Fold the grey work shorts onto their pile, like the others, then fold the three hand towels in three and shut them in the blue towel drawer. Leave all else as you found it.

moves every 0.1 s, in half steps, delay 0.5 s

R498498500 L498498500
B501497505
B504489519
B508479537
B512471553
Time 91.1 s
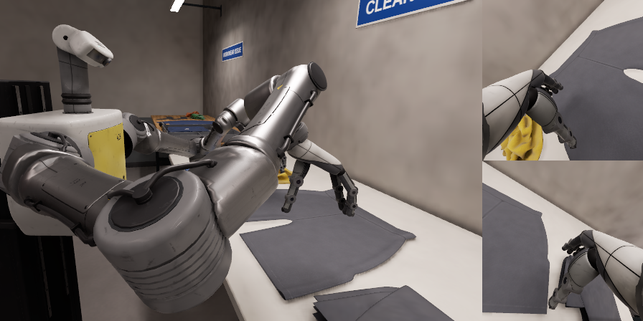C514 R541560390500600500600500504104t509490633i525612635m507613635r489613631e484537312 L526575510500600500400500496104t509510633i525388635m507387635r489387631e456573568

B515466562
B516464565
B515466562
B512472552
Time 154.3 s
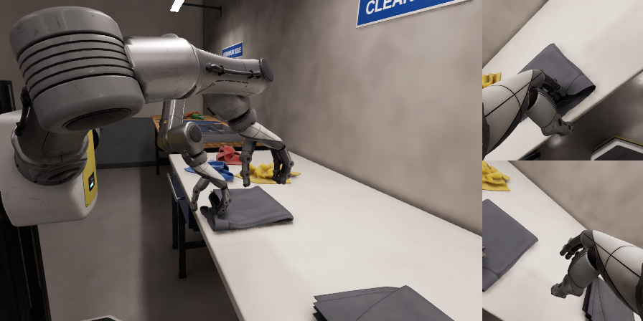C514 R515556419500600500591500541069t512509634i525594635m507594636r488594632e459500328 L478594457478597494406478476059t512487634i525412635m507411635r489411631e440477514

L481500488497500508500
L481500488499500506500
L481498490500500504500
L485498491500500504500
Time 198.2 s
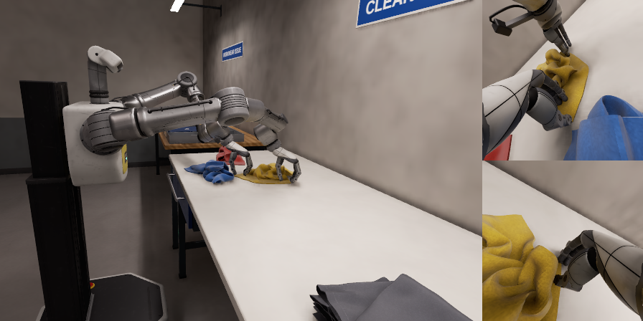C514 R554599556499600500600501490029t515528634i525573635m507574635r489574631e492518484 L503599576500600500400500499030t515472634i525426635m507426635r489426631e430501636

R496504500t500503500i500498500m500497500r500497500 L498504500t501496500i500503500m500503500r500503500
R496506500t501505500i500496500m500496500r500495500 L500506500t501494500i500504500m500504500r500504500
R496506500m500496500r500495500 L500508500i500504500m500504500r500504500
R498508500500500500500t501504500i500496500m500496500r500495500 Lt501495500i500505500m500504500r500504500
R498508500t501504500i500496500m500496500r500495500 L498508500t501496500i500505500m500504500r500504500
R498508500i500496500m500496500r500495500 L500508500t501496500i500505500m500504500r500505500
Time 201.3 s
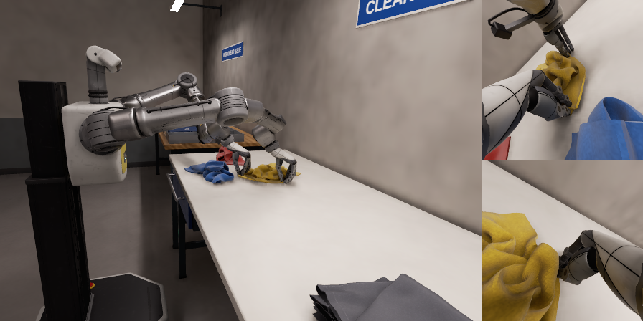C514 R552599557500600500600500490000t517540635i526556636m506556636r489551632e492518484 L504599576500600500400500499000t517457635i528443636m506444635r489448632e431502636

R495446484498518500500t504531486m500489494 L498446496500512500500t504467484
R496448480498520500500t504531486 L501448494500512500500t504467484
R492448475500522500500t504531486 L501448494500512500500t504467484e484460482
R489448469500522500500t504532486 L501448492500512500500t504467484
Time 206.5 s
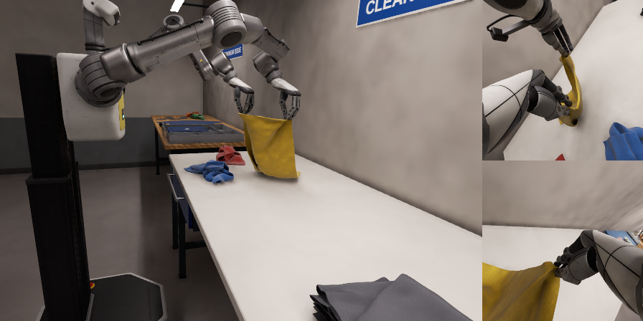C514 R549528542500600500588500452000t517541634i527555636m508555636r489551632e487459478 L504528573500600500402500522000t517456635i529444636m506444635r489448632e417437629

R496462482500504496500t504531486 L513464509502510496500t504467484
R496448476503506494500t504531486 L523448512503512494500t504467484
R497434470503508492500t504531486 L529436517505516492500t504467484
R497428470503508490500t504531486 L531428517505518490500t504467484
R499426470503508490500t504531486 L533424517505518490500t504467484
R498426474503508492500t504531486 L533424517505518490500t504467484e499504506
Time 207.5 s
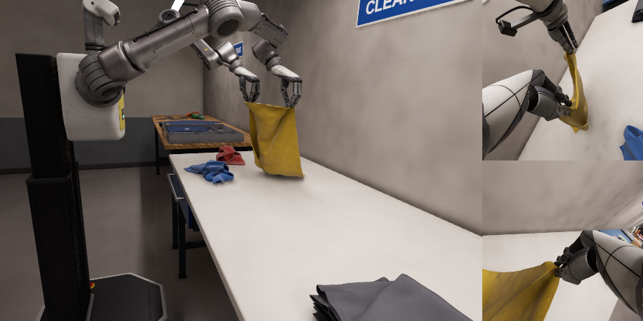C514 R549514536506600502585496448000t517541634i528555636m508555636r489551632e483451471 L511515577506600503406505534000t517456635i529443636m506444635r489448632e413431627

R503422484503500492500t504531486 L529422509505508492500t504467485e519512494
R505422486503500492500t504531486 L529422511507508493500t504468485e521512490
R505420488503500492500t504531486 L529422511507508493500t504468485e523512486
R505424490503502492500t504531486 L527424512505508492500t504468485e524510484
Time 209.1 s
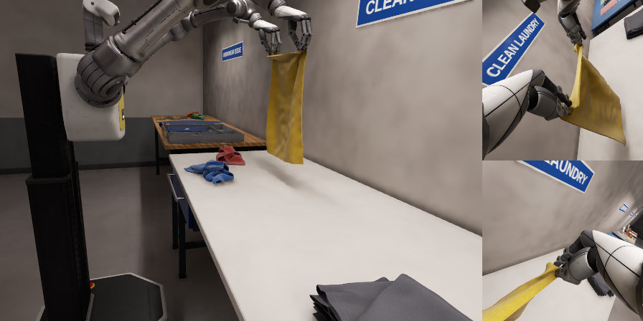C514 R554465527524597509580485442000t517541634i528556636m508555636r489551632e472434466 L533465585525597508420515558000t517456635i529442637m506444635r489448632e419435624

Rt504531486 Lt504468485
Rt504531486 Lt504468485
Rt504531486 Lt504468485
Rt504531486 Lt504468485
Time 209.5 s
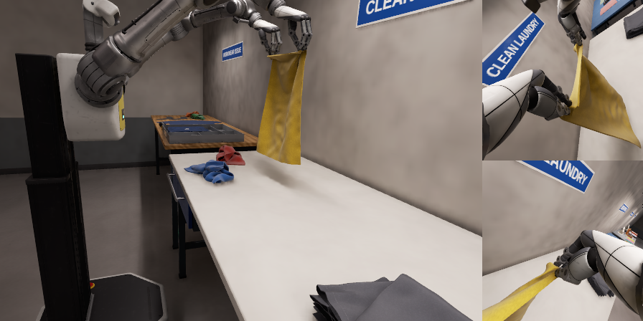C514 R554465527524597509580485442000t517541634i528556636m508555636r489551632e472434466 L533465585524597508420515559000t517456635i529442637m506444635r489448632e419435624

Rt504531486 Lt504468485
Rt504531486 Lt504468485
Rt504531486 Lt504468485
Rt504531486 Lt504468485
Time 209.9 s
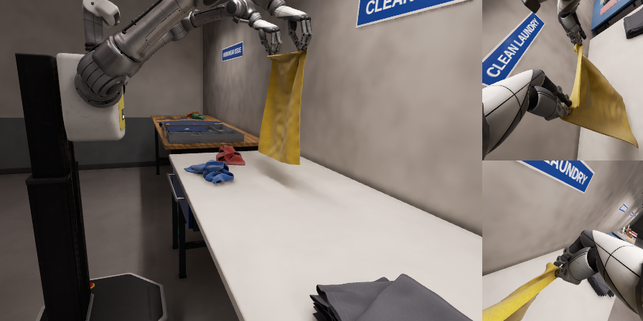C514 R554465527524597509580485442000t517541634i528556636m508555636r489551632e472434466 L533465585524597508420515559000t517456635i529442637m506444635r489448632e419435624

Rt504531486 Lt504468485
Rt504531486 Lt504468485
Rt504531486 Lt504468485
Rt504531486 Lt504468485
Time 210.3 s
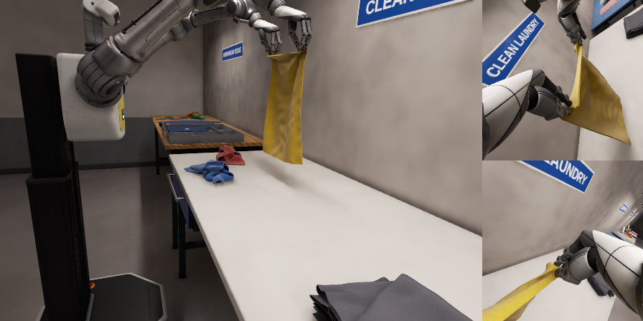C514 R554465527524597509580485442000t517541634i528556636m508555636r489551632e472434466 L533465585524597508420515559000t517456635i529442637m506444635r489448632e419435624

Rt504531486 Lt504468485
Rt504531486 Lt504468485
Rt504531486 Lt504468485
Rt504531486 Lt504468485
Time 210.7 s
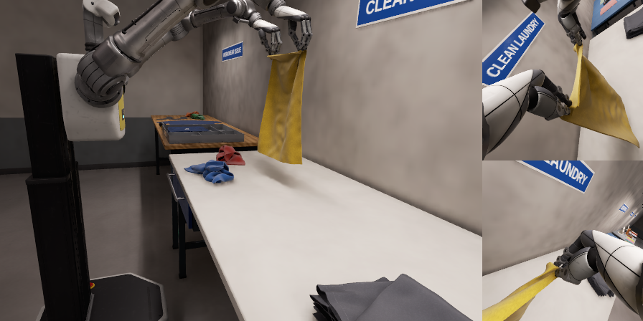C514 R554465527524597509580485442000t517541634i528556636m508555636r489551632e472434466 L533465585524597508420515559000t517456635i529442637m506444635r489448632e419435624

Rt504531486 Lt504468485
Rt504531486 Lt504468485
Rt504531486 Lt504468485
Rt504531486 Lt504468485
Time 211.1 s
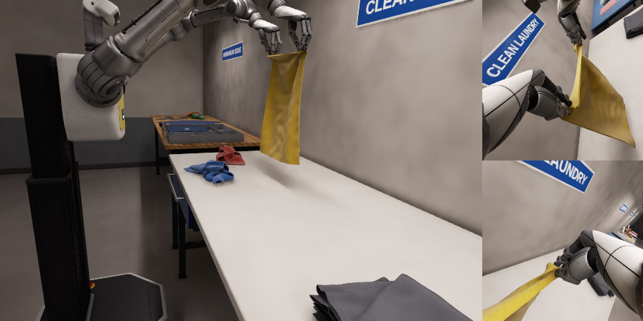C514 R554465527524597509580485442000t517541634i528556636m508555636r489551632e472434466 L533465585524597508420515559000t517456635i529442637m506444635r489448632e419435624

Rt504531486 Lt504468485
Rt504531486 Lt504468485
Rt504531486 Lt504468485 B500495500
Rt504531486 Lt504468485 B500487500
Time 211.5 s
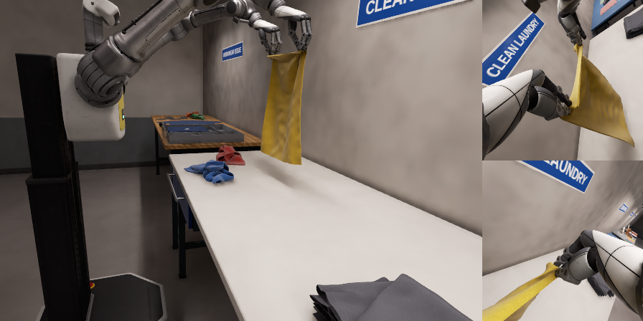C514 R554465527524597509580485442000t517541634i528556636m508555636r489551632e472434466 L533465585524597508420515559000t517456635i529442637m506444635r489448632e419435624

R499500494t504531486 L498500498t504468485 B500478500
Rt504531486 Lt504468485 B500470500
Rt504531486 Lt504468485 B500462500
Rt504531486 Lt504468485 B500454500
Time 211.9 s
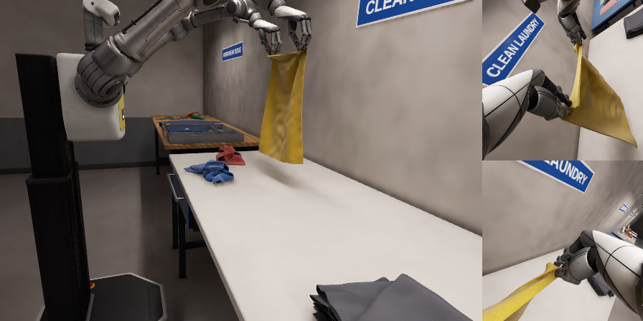C514 R554465527524597509580485442000t517541634i528556636m508555636r489551632e472434466 L533465585524597508420515559000t517456635i529442637m506444635r489448632e419435624

Rt504531486 Lt504468485 B500448500
Rt504531486 Lt504468485 B500442500
Rt504531486 Lt504468485 B500437500
Rt504531486 Lt504468485 B500434500
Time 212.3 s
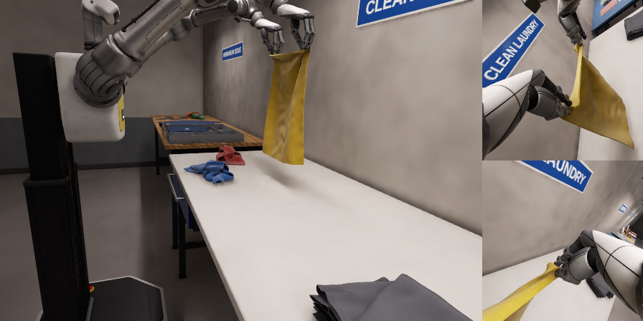C514 R556465520525597508580485442000t517541634i528556636m508555636r489551632e474434458 L536465579525597508420515558000t517456635i529442637m506444635r489448632e422435616

Rt504531486 Lt504468485 B500431500
Rt504531486 Lt504468485 B500430500
Rt504531486 Lt504468485 B500428500
Rt504531486 Lt504468485 B500429500
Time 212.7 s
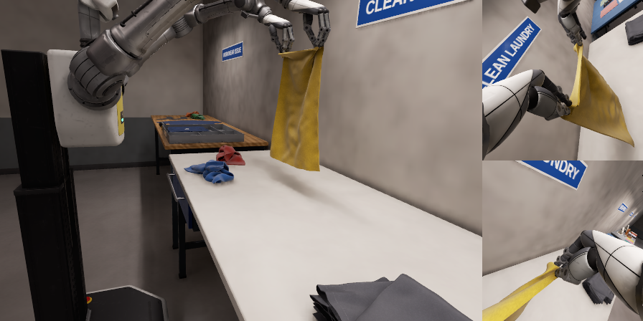C514 R564465500524597508580485441000t517541634i528556636m508555636r489551632e481434438 L543465558524597508420515559000t517456635i529442637m506444635r489448632e429435597

Rt504531486 Lt504468485 B500431500
Rt504531486 Lt504468485 B500434499
Rt504531486 Lt504468485 B500438499
Rt504531486 Lt504468485 B500443500
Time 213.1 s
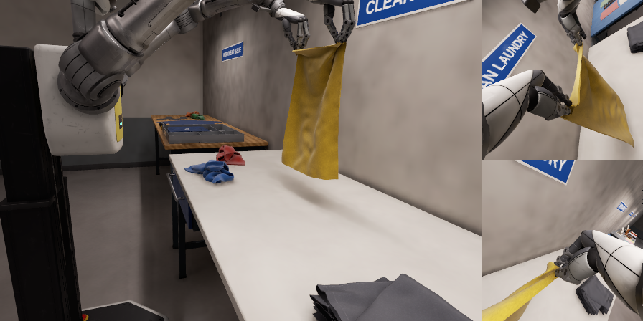C514 R573465473524597509580485442000t517541634i528556636m508555636r489551632e491434412 L553465531524597508420515558000t517456635i529442637m506444635r489448632e439435570

Rt504531486 Lt504468485 B500449500
Rt504531486 Lt504468485 B500456500
Rt504531486 Lt504468485 B500463500
Rt504531486 Lt504468485 B500472500
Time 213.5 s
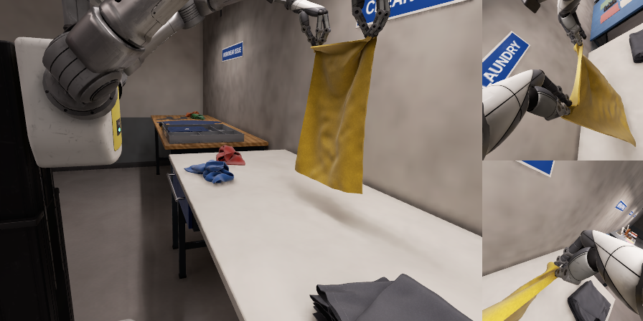C514 R583465445524597509580485441000t517541634i528556636m508555636r489551632e501434384 L563465503524597509420515559000t517456635i529442637m506444635r489448632e448435543

Rt504531486 Lt504468485 B500480500
Rt504531486 Lt504468485 B500489500
Rt504531486 Lt504468485
Rt504531486 Lt504468485
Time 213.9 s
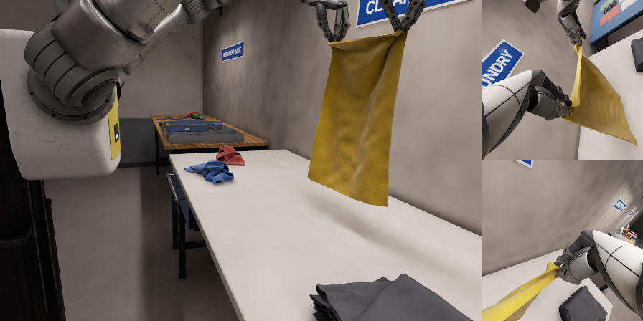C514 R591465424524597509580485441000t517541634i528556636m508555636r489551632e508434364 L570465482524597509420515559000t517456635i529442637m506444635r489448632e456435522

Rt504531486 Lt504468485
Rt504531486 Lt504468485
Rt504531486 Lt504468485
Rt504531486 Lt504468485
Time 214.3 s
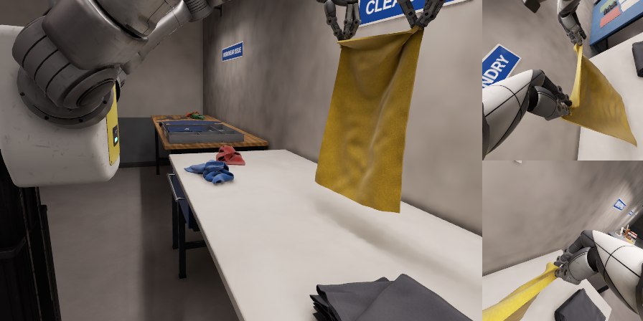C514 R594465415524597509580485441000t517541634i528556636m508555636r489551632e511434355 L573465473524597509420515559000t517456635i529442637m506444635r489448632e459435513

Rt504531486 Lt504468485
Rt504531486 Lt504468485
Rt504531486 Lt504468485
Rt504531486 Lt504468485
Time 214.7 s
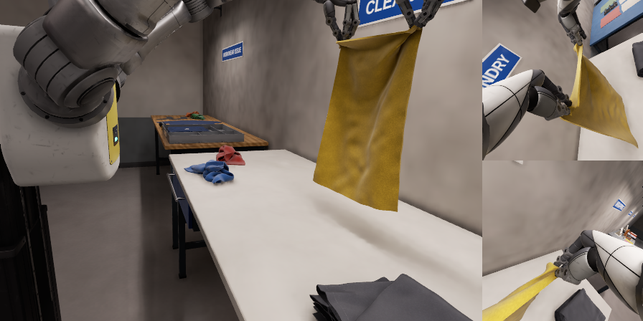C514 R593465416524597508580485441000t517541634i528556636m508555636r489551632e511434355 L573465475524597508420515559000t517456635i529442637m506444635r489448632e459435513

R496498500t504531486 L496498500t504468485
Rt504531486 Lt504468485
Rt504531486 Lt504468485
Rt504531486 Lt504468485
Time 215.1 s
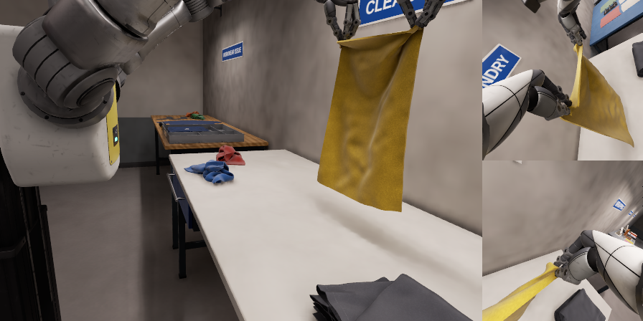C514 R593465416524597509580485441000t517541634i528556636m508555636r489551632e511434355 L573465474524597508420515559000t517456635i529442637m506444635r489448632e459435513

Rt504531486 Lt504468485
Rt504531486 Lt504468485
Rt504531486 Lt504468485
Rt504531486 Lt504468485
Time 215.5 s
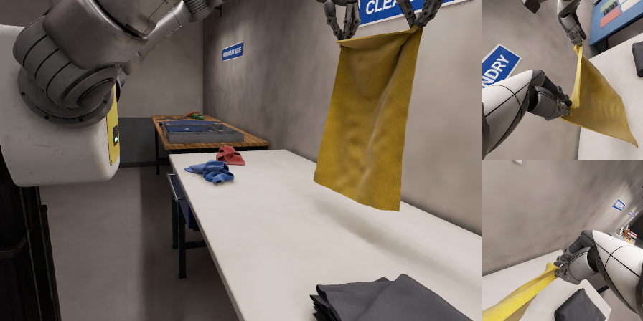C514 R593465416524597509580485441000t517541634i528556636m508555636r489551632e511434355 L573465474524597508420515559000t517456635i529442637m506444635r489448632e459435513

Rt504531486 Lt504468485
Rt504531486 Lt504468485
Rt504531486 Lt504468485
Rt504531486 Lt504468485
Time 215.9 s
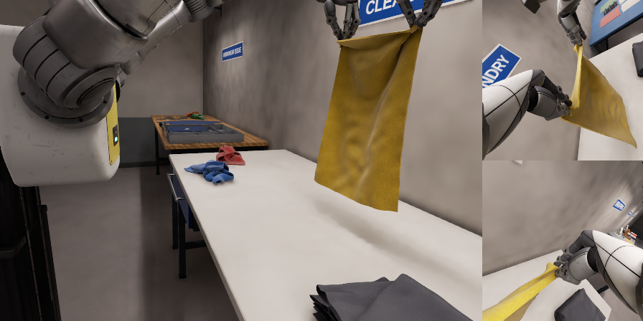C514 R593465416524597508580485441000t517541634i528556636m508555636r489551632e511434355 L573465474524597508420515559000t517456635i529442637m506444635r489448632e459435513

Rt504531486 Lt504468485
Rt504531486 Lt504468485
Rt504531486 Lt504468485
Rt504531486 Lt504468485
Rt504531486 Lt504468485
Rt504531486 Lt504468485
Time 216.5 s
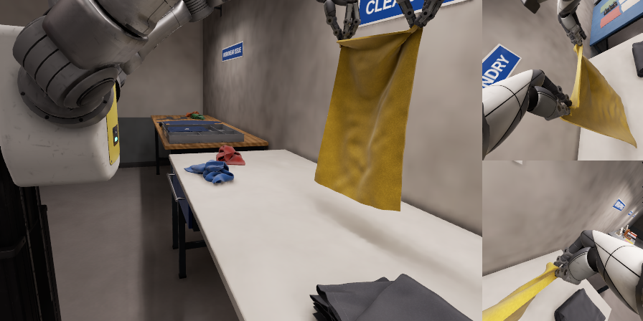C514 R593465416524597508580485441000t517541634i528556636m508555636r489551632e511434355 L573465474524597508420515559000t517456635i529442637m506444635r489448632e459435513

Rt504531486 Lt504468485
Rt504531486 Lt504468485
Rt504531486 Lt504468485
Rt504531486 Lt504468485
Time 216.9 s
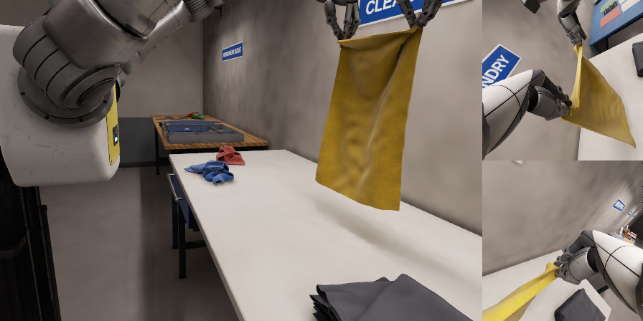C514 R593465416524597508580485441000t517541634i528556636m508555636r489551632e511434355 L573465474524597508420515559000t517456635i529442637m506444635r489448632e459435513

Rt504531486 Lt504468485
R500500498t504531486 L500502502t504468485
R508502501500500498500t504531486 L506504505500500498500t504468485
R520506506502500496500t504531486 L517506510502500496500t504468485
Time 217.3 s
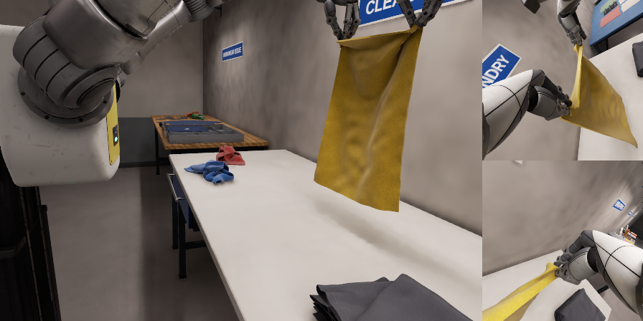C514 R593465416524597508580485441000t517541634i528556636m508555636r489551632e511434355 L573465474524597508420515559000t517456635i529442637m506444635r489448632e459435513

R535514509503500494500t504531486 L531512517503500494500t504468485
R545520512503500490500t504531486 L542518520505500490500t504468485
R547528512503500488500t504531486 L544526520505500488500t504468485
R537530509503500488500t504531486 L535530515505500488500t504468485
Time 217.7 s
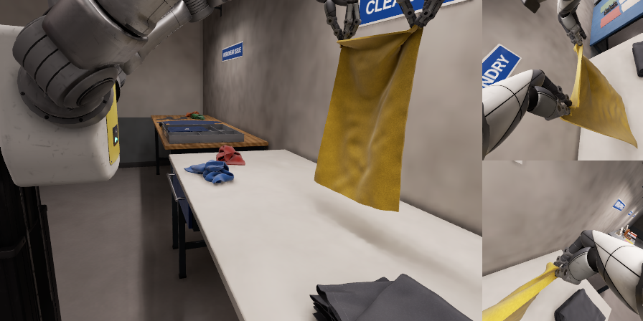C514 R594465416525597509580485441000t517541634i528556636m508555636r489551632e511434355 L573465474524597508420515559000t517456635i529442637m506444635r489448632e459435513

R522534504503500490500t504531486 L517534512503500490500t504468485e512516503
R504538500t504531486 L501536506t504468485
R490546495t504531486 L488542501t504468485
R483552492498500504500t504531486 L480550496500500504500t504468485
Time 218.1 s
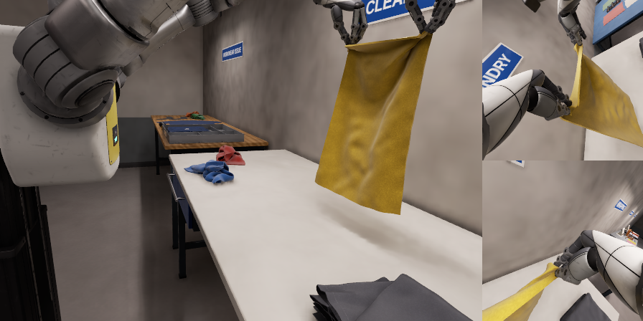C514 R602468419529595511579483441000t517541634i528556636m508555636r489551632e513437358 L581468477529595510421518559000t517456635i529442637m506444635r489448632e463438512

R479556490497500506500t504531486 L474556496499500506500t504468485
R475558490497502508500t504531486 L472558495499498508500t504468485
R473556490497502508500t504531486 L470554493497500508500t504468485e497506510
R471552487495500508500t504532486 L468552493497500508500t504468485
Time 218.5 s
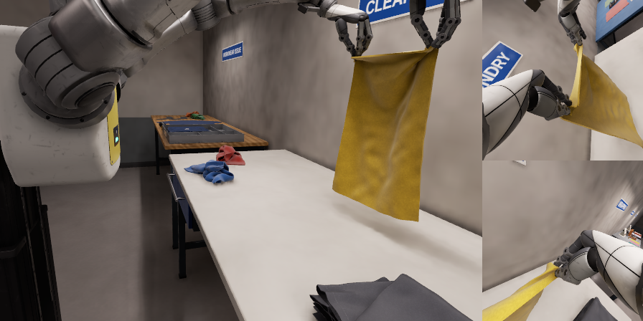C514 R606475420533593513578480441000t517541634i527556636m508555636r489551632e516440359 L585475479534593511422521559000t517456635i529442637m506444635r489448632e465441513

R469548487495500508500t504531486 L466548493497500508500t504468485
R469548487497500508500t504531486 L467548491499500508500t504468485
R469548487497500510500t504532486 L466548493499500508500t504468485
R469548487497500510500t504532486 L465548491497500508500t504468485
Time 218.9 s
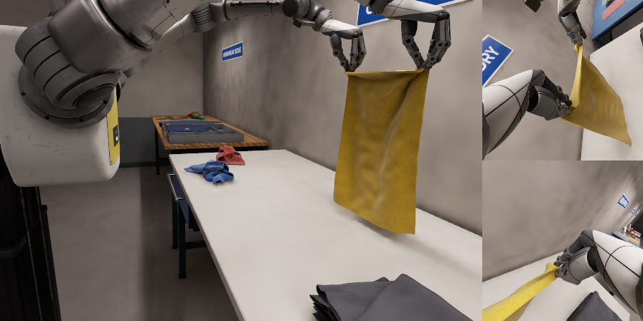C514 R602487418530595511579482441000t517541634i527556636m508555636r489551632e517442355 L581487477530595511421518559000t517456635i529442637m506444635r489448632e463442516

R467548487495500510500t504532486 L463548491497500510500t504468485e499506508
R465548487495500508500t504532486 L463546491497500510500t504468485e500504504
R463546485497500508500t504532486 L461544490497500508500t504468485e499504506
R461544484497502510500t504532486 L459544490497502508500t504468485e499504506
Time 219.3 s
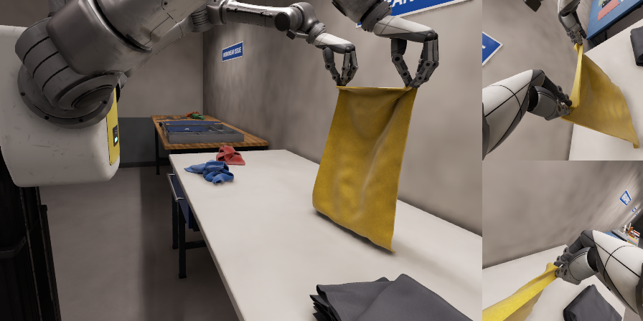C514 R596497416525596509580485442000t517541634i527555636m508555636r489551632e518444351 L575497475525596509420515558000t517456635i529442637m506444635r489448632e461442518

R459542484497502510500t504532486 L457544490497502508500t504468485e499504506
R459544484495500508500t504532486 L457544488499500510500t504468485
R457544484495500508500t504532486 L455544488499500510500t504468485
R457540484497500510500t504532486 L453540488497500508500t504468485
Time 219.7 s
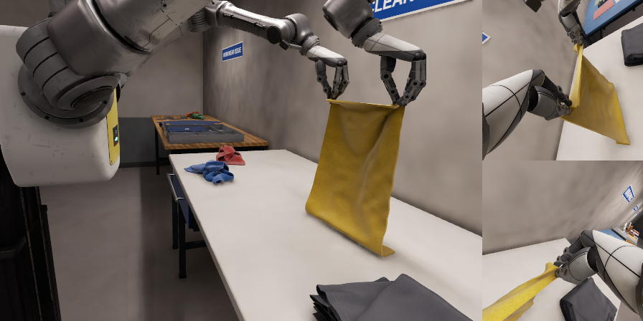C514 R589507414520598507581488442000t517541635i527555636m508555636r489551632e519446348 L568506473519598507419512558000t517455635i529442637m506444635r489448632e460441520

R461534484497500510500t504532486i493480491e503506494 L457536488497500508500t504468485
R467528487t504532486 L463530491t504468485
R475518490498500504500t504532486 L470522493500500504500t504468485
R482512494t504532485i494479490 L480512496500500504500t504468485
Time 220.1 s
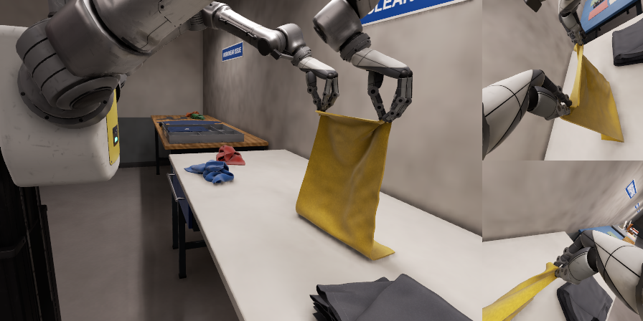C514 R581515411514599505581491442000t517541635i527555636m508555636r489551632e519448345 L560515470514599505419508558000t517455635i529442637m506444635r489448632e458440520

Rt504532485 L488506499t504468485
Rt504532485 Lt504468485
Rt504532486i493480491 Lt504468485
Rt504532485i492481491 Lt504468485
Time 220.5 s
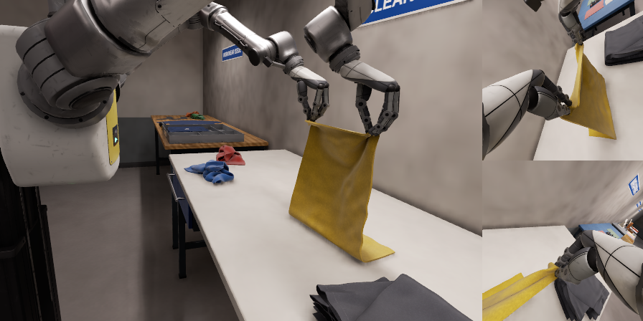C514 R574522408510599504581494442000t517540635i525556636m508555636r489551632e519448343 L553522467510599504419506558000t517455635i529442637m506444635r489448632e457439521

R496500498t504532486 Lt504468485
Rt504532486 Lt504468485
Rt504532486 Lt504468485
Rt504532486 Lt504468485
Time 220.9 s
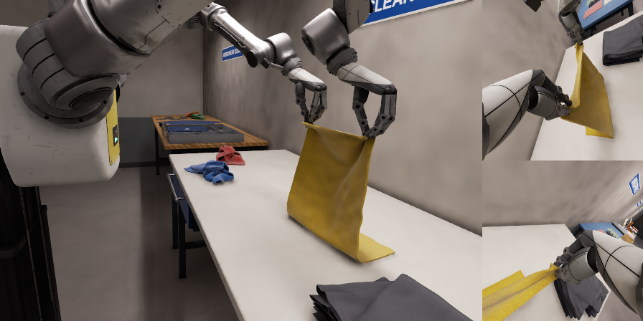C514 R573523408509600504581495442000t517540635i528554636m508555636r489551632e519449342 L552523467509600503419505558000t517455635i529442637m506443635r489448632e456439521

Rt504532486 Lt504468485 B499500500
Rt504532486 Lt504468485 B491500500
Rt504532486 Lt504468485 B477500500
Rt504532486 Lt504468485 B461500500
